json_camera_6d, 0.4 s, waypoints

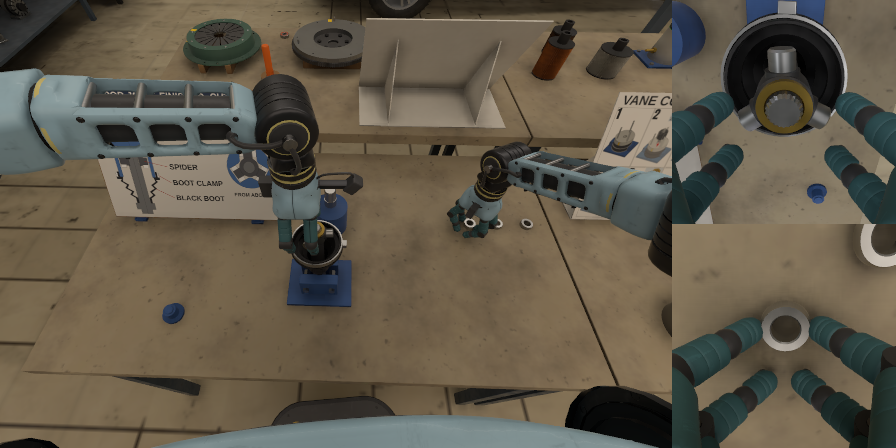R 324 6 775, 0 55 83, 71 58 -39, 25, tips 18 -19 131, 19 22 131, -19 12 130, -19 -12 129. L -54 8 519, 1 55 83, -1 83 -55, 58, tips 19 38 131, 19 -37 131, -19 -35 131, -19 35 131. Base. Head -4 56. Camera 662, 0 -56 -83
{"right": {"position": [0.324, 0.006, 0.775], "rotation": [0.701, -0.595, 0.393, 0.713, 0.582, -0.391], "gripper": 0.025, "thumb": [0.018, -0.019, 0.131], "index": [0.019, 0.022, 0.131], "middle": [-0.019, 0.012, 0.130], "ring": [-0.019, -0.012, 0.129]}, "left": {"position": [-0.054, 0.008, 0.519], "rotation": [1.000, 0.006, -0.017, -0.014, 0.833, -0.554], "gripper": 0.058, "thumb": [0.019, 0.038, 0.131], "index": [0.019, -0.037, 0.131], "middle": [-0.019, -0.035, 0.131], "ring": [-0.019, 0.035, 0.131]}, "base": [0.000, 0.000, 0.000], "head": [-0.078, 0.979]}

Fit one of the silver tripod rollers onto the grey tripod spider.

{"right": {"position": [0.325, 0.004, 0.772], "rotation": [0.701, -0.592, 0.397, 0.713, 0.582, -0.392], "gripper": 0.010, "thumb": [0.018, -0.015, 0.130], "index": [0.019, 0.012, 0.129], "middle": [-0.019, 0.012, 0.130], "ring": [-0.019, -0.012, 0.129]}, "left": {"position": [-0.054, 0.010, 0.524], "rotation": [1.000, 0.011, -0.009, -0.015, 0.832, -0.555], "gripper": 0.057, "thumb": [0.019, 0.037, 0.131], "index": [0.019, -0.036, 0.131], "middle": [-0.019, -0.036, 0.131], "ring": [-0.019, 0.035, 0.131]}, "base": [0.000, 0.000, 0.000], "head": [-0.079, 0.979]}
